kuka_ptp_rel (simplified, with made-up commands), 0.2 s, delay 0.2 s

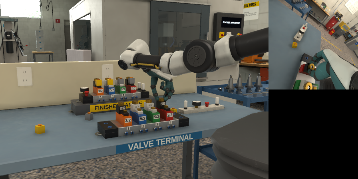R joints 69 -5 24 -34 -112 119, 604 -278 113, 0 0 -100, -51 -86 0, 17, tips 17 31 124, 24 63 126, 6 63 125, -10 43 55, -22 41 51. Torso joints 354. Base. Camera -49 490 323, 72 -67 -17, -68 -73 0

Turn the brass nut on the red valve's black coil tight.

PTP_REL {A1 -2.23, A2 -0.26, A3 4.26, A4 -1.71, A5 -0.05, A6 -4.13}
GRIP(3.2)
SET_thumb({thumb_x -0.3, thumb_y -13.4, thumb_z 4.1})
SET_index({index_x 2.0, index_y 10.0, index_z 4.5})
SET_middle({middle_x -0.7, middle_y 4.5, middle_z 2.7})
